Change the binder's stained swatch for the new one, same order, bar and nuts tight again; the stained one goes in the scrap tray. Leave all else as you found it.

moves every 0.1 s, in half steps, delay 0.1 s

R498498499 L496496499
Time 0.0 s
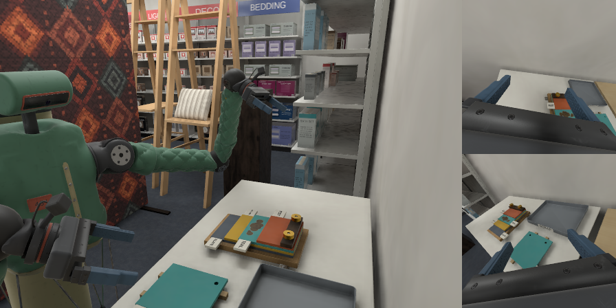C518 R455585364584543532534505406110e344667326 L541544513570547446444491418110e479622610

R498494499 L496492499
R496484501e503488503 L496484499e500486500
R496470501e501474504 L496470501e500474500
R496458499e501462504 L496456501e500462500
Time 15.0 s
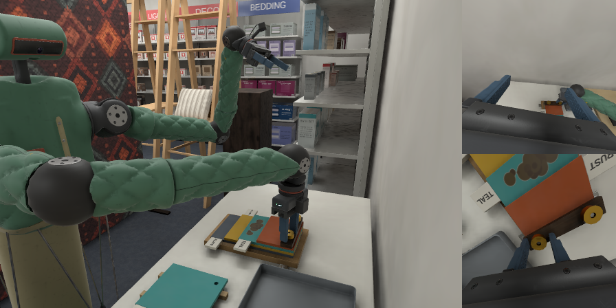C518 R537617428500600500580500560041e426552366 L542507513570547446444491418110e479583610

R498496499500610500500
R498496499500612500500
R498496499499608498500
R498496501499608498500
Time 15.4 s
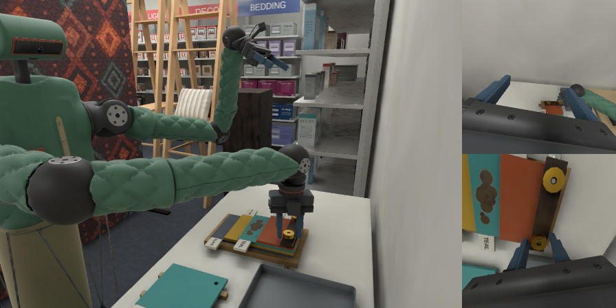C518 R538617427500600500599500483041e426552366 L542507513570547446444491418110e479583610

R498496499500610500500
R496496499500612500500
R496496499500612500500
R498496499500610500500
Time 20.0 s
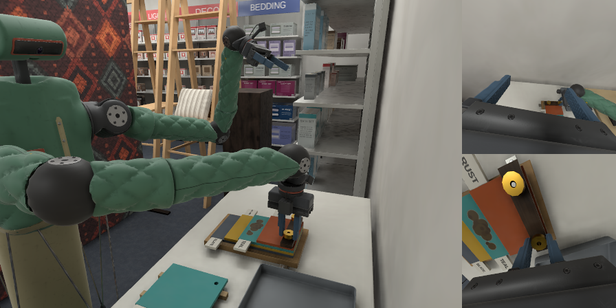C518 R538617427500600500594500467029e426552366 L542507513570547446444491418110e480583610

R496496501500390500500
R496496501500388500500
R496496501500390500500
R496496501500390500500
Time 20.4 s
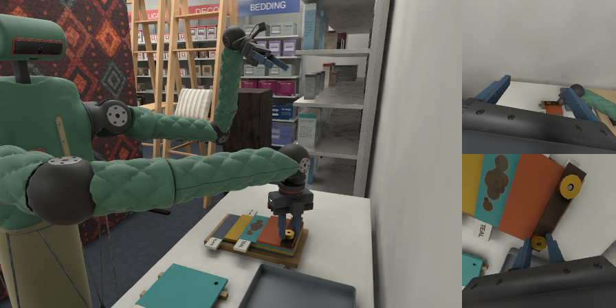C518 R538617427500600500589500547029e426552366 L542507513570547446444491418110e480583610

R496496501500390500500
R496496501500388500500
R496496501500392500500
R496496501500420500500
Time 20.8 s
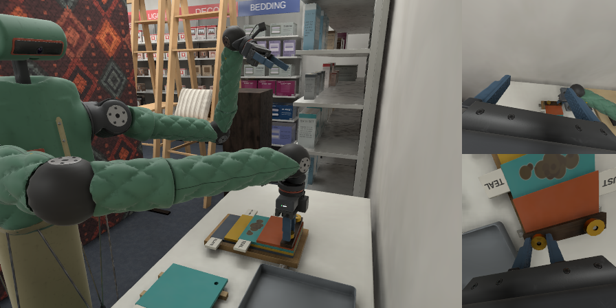C518 R538617427500600500527500596029e426552366 L542507513570547446444491418110e480583610

R496496501500448500512
R496496501500474500500
hold
hold
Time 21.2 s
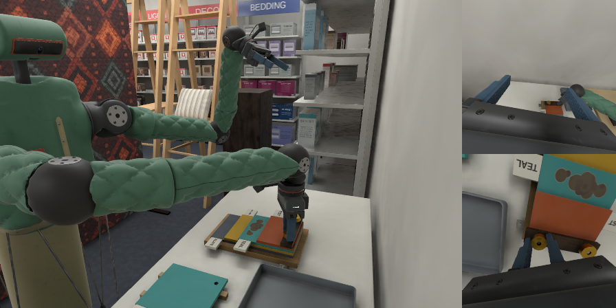C518 R537617427500600500493500600041e426552366 L542507513570547446444491418110e480583610

R496496499500504500500
R496496499500528500500
R498496499500556500500
R498496501500584500500
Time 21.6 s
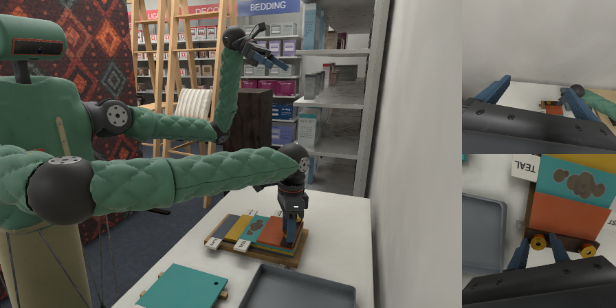C518 R537616428500600500507500600041e426552366 L542507513570547446444491418110e480583610

R496496501500600500500
R496496501499610498500
R498496499499610498500
R498496499500610500500
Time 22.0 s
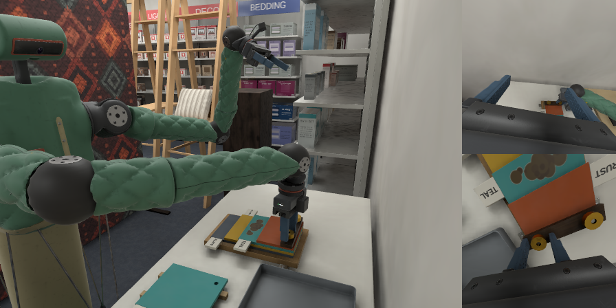C518 R537616428500600500572500569041e426551366 L542507513570547446444491418110e480583610

R498496499500612500500
R498498501499612498500
R498498501499612498500
R498496499500612500500
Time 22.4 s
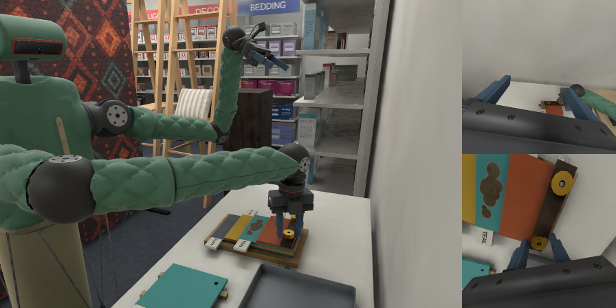C518 R538617428500600500600500494041e426551366 L542507513570547446444491418110e480583610

R498496499502612499500
R498496499500612500500
R496496499500612500500
R496496501499612498500
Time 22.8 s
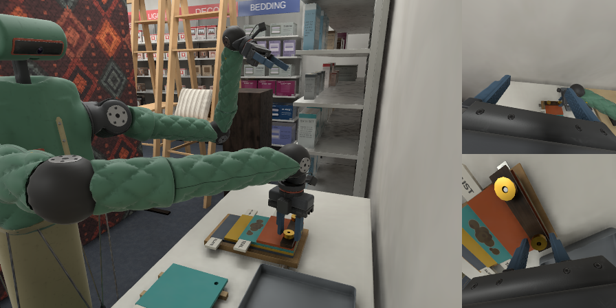C518 R538616427499600500563500423041e426551366 L542507513570547446444491418110e480583610

R498496499499610498500
R498496499500612500500e508516519
R498496499500614500500
R496498499500612500500
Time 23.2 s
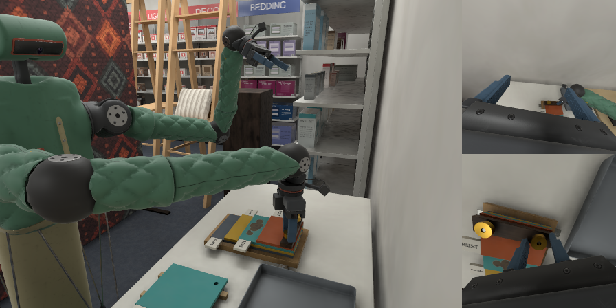C518 R538616427500600500486500401041e426552366 L541507513570547446444491418110e479583610

R496496499500612500500
R496496499500610500500
R496496499500612500500
R496496501500612500500
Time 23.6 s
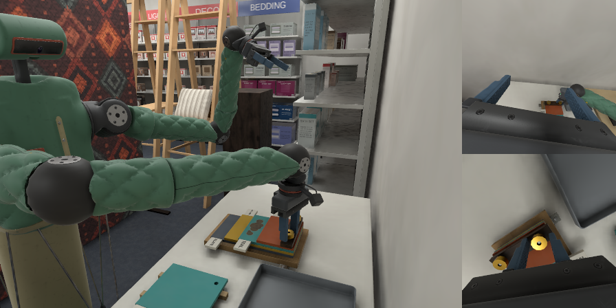C518 R538616427500600500418500443041e426551366 L542507513570547446444491418110e479583610

R498496501500608500500
R498496499500610500500
R496498499500608500500
R496496499500582500500
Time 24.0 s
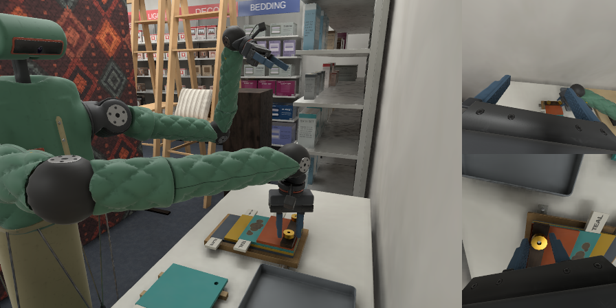C518 R538616427500600500402500521041e426551366 L542507513570547446444491418110e479583610

R496496501500552500500
R496496501500524500500
hold
hold
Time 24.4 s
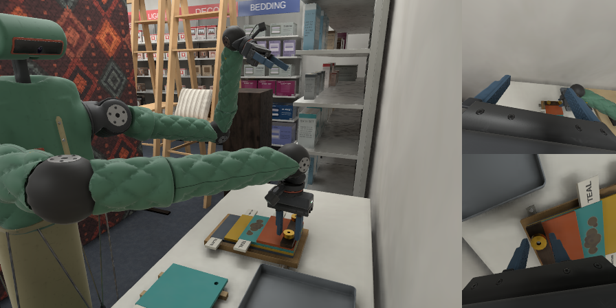C518 R537616427500600500415500552041e426551366 L542507513570547446444491418110e479583610

R498496499
hold
R498496499500500500460
hold
hold
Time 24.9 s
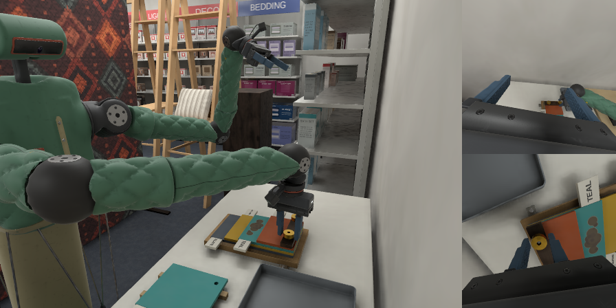C518 R538616427500600500414500552028e426551366 L542507513570547446444491418110e479583610

hold
R496496501500486500500
R496496501500460500500
R496496501500430500500
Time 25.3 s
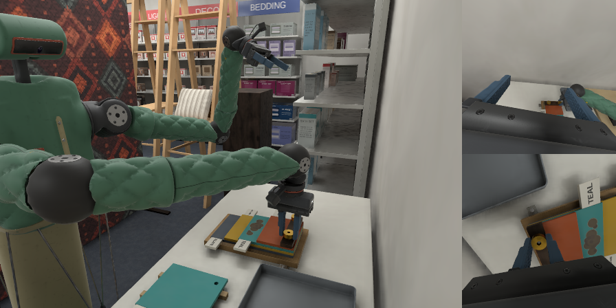C518 R538616427500600500408500540028e426551366 L542507513570547446444491418110e479583610

R498496501500406500500
R498496501500392500500
R498496501500388500500
R498496501500388500500
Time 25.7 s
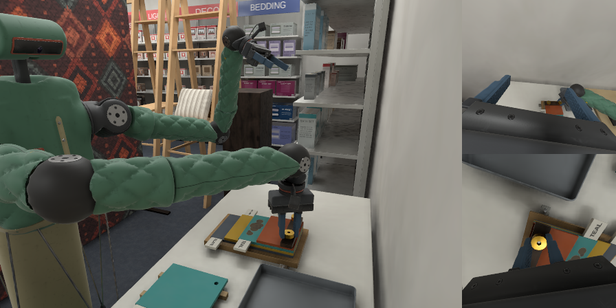C518 R538616427500600500405500467028e426551366 L541507513570547446444491418110e479583610

R498496501502388499500
R498496501502390499500
R498496501500390500500
R498496501499390498500
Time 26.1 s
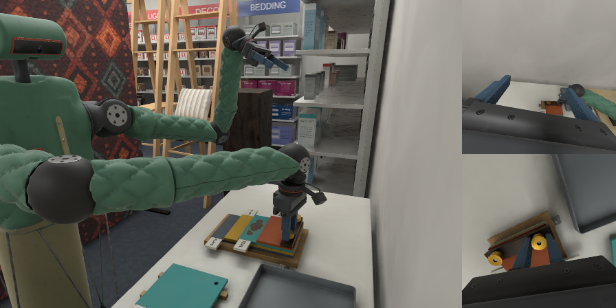C518 R538616427499600500459500409028e426551366 L542507513570547446444491418110e479583610

R498496501499388498500
R498496501500388500500
R498496501500390500500
R497496503502390499500
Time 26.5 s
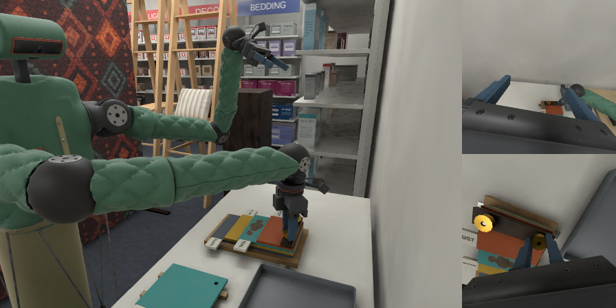C518 R538616427500600500539500408027e426551366 L542507513570547446444491418110e479583610

R496496501502388499500
R496496501502390499500
R496496501502388499500
R496496501500390500500
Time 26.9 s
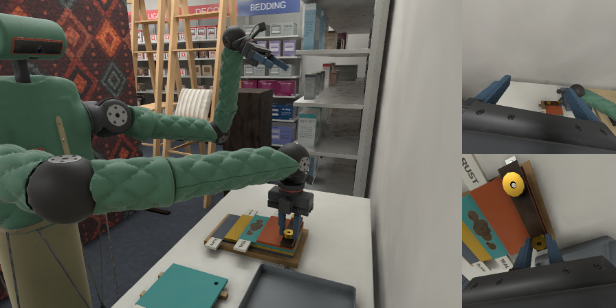C518 R538616427500600500594500466027e426551366 L542507513570547446444491418110e479583610

R496496501500388500500
R496496501501388502500
R496496501501390502500
R496496501501388502500
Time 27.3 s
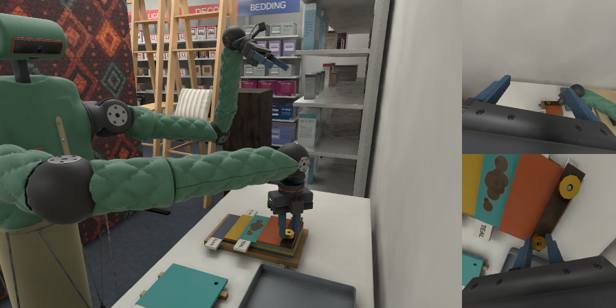C518 R537616427500600500589500546027e426551366 L541507513570547446444491418110e479583610

R496496501500388500500
R496496501500390500500
R496496501501390502500
R496496501501402502500
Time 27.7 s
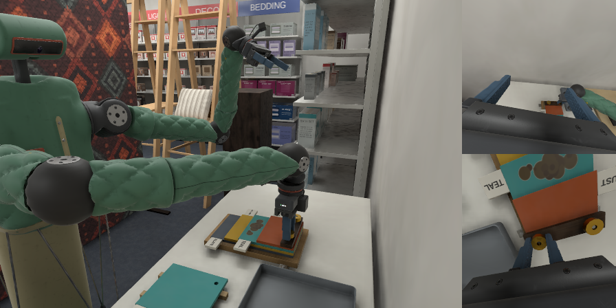C518 R537616427500600500526500597027e426551365 L542507513570547446444491418110e479583610

R496496501500434500500
R496496501500464500514
R496496501500484500500
hold
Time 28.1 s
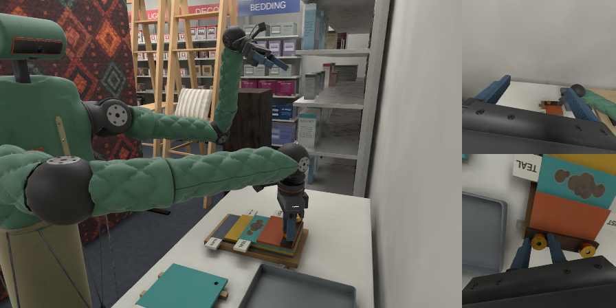C518 R537616428500600500493500600041e426551365 L542507514570547446444491418110e479583610

hold
R498496499500516500500
R498498499500542500500
R498498501500570500500
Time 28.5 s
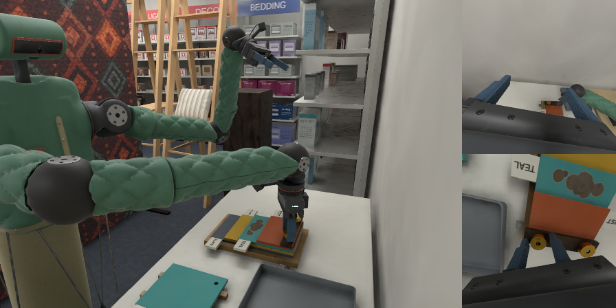C518 R537616428500600500507500600041e426551366 L541507513570547446444491418110e479583610

R498496501500594500500
R496496501500606500500
R496496501500610500500
R498496499500610500500
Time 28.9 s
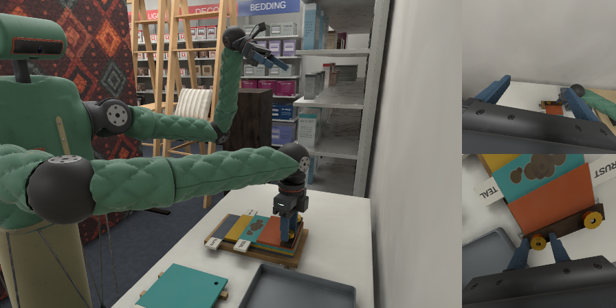C518 R537616428500600500573500569041e426551366 L542507513570547446444491418110e479583610

R498496499500610500500
R498496499500610500500
R498496501500612500500
R498496501499612498500
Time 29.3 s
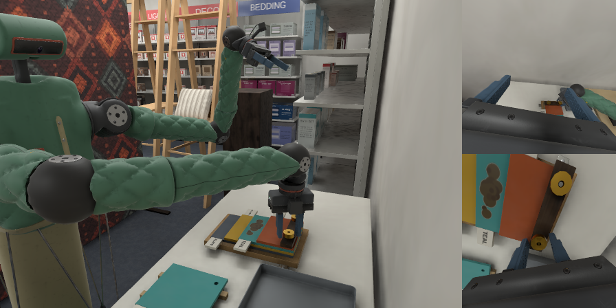C518 R538616428500600500600501494041e426551366 L542507513570547446444491418110e479583610

R498496499499612498500
R498496499500612500500
R498498499500612500500
R496498501500608500500e508516519
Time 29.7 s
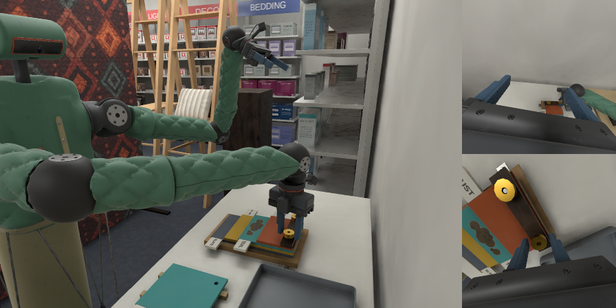C518 R538616428500600500563500423041e426551366 L541507513570547446444491418110e479583610

R496496499500610500500
R498496499500610500500
R498496499500614500500
R496496499500612500500
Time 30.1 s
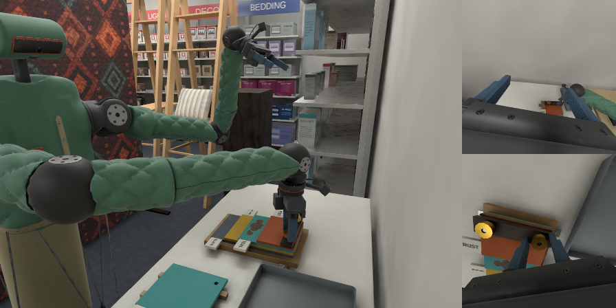C518 R538616427500600500487500401041e426551366 L541507513570547446444491418110e479583610

R496496499500612500500
R496496499500610500500
R496496499498610501500
R498496499498610501500
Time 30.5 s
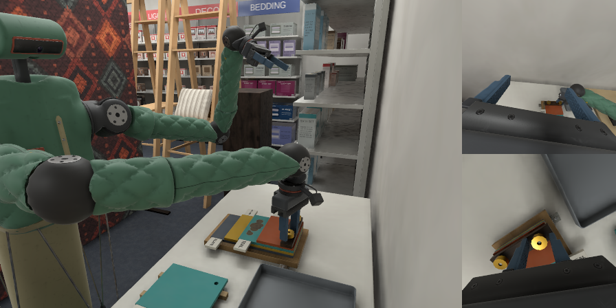C518 R538616427500600500418500443041e426551366 L541507513570547446444491418110e479583610

R498496501500610500500
R496498499499610498500
R496498499500612500500
R496496499500596500500
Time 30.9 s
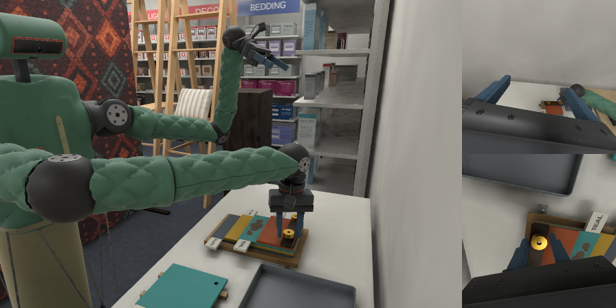C518 R538616427500600500402500521041e426551366 L542507513570547446444491418110e479583610

R496496501500566500500
R496496501500538500500
hold
R498496499
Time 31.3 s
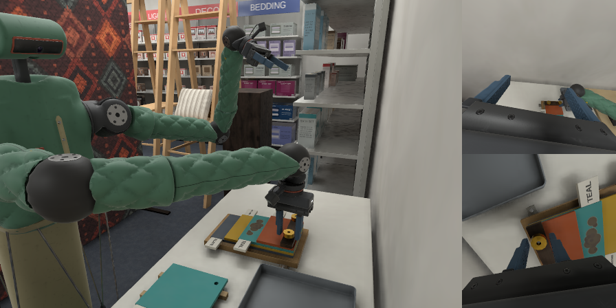C518 R538616427500600500415500552041e426550366 L542507513570547446444491418110e479583610

hold
hold
R496496501500500500460
hold
hold
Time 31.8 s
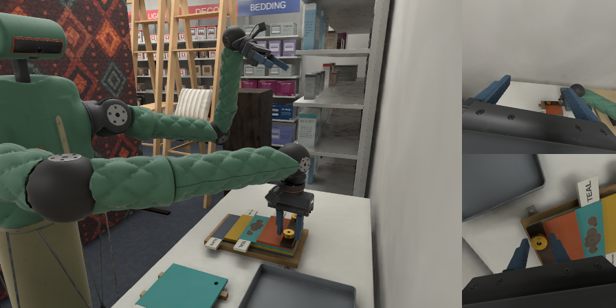C518 R538616427500600500414500552029e426550366 L542507513570547446444491418110e479583610

hold
R498496499499486498500
R498496499499460498500
R498496499500430500500
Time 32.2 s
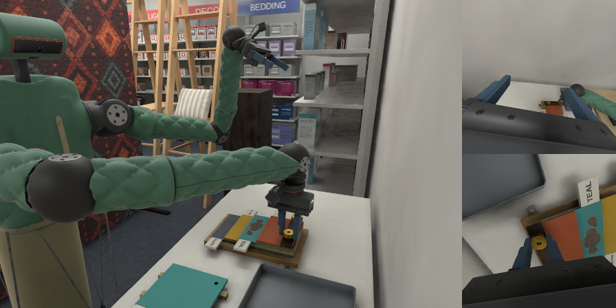C518 R538616427500600500410500545028e426550366 L542507513570547446444491418110e479583610

R498496499500408500500
R498496499500394500500
R498496499500390500500
R498496499500386500500
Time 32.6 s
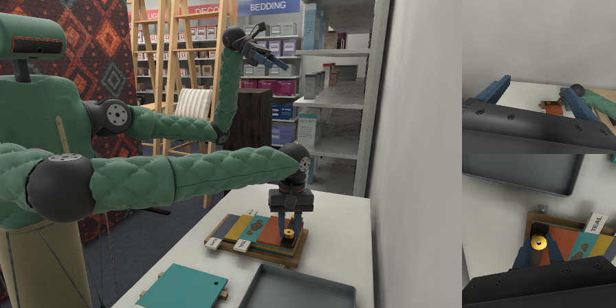C518 R538616427500600500403500478028e426551366 L541507513570547446444491418110e479583610

R499496498500388500500
R500496500500392500500
R500496500500390500500
R500496500502388499500
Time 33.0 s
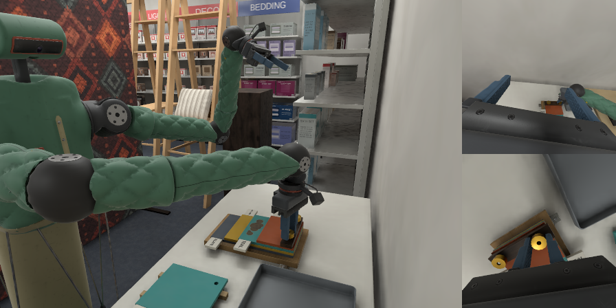C518 R537616427499600500450499413028e426551366 L541507513570547446444491418110e479583610

R500496500502388499500
R500496500501390498500
R500496500501390498500
R501496502502390499500
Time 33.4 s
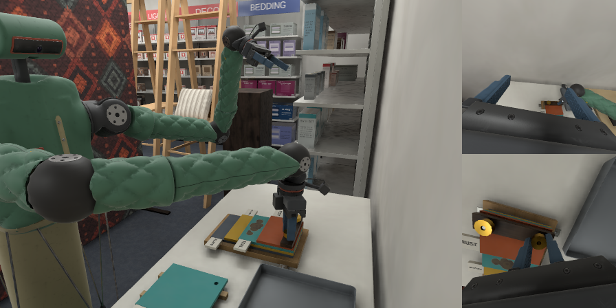C518 R538616427500600500530500404028e426551366 L541507513570547446444491418110e479583610

R499496502502388499500
R499496502502390499500
R499496502502390499500
R499496502502390499500
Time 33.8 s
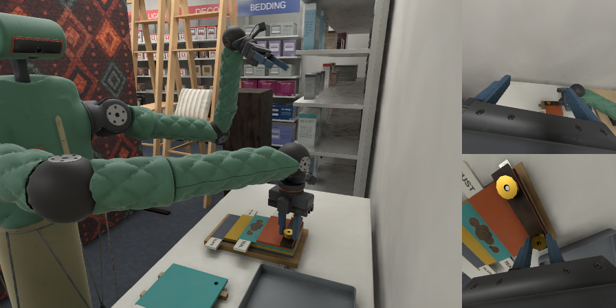C518 R538616427500600500590500457028e426551366 L542507513570547446444491418110e479583610

R499496502502388499500
R499496502500388500500
R497496503500388500500
R497496503502386499500
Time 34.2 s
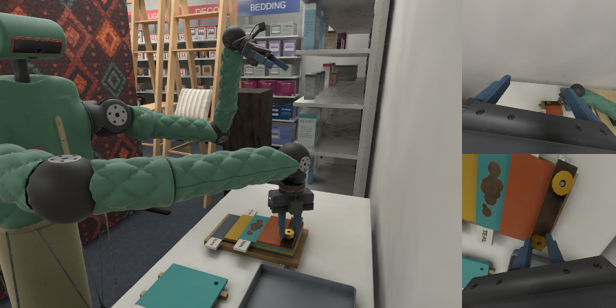C518 R538616427500600500593500537028e426551366 L541507513570547446444491418110e479583610

R497496503502390499500
R496496501500390500500
R496496501500390500500
R496496501502404499500
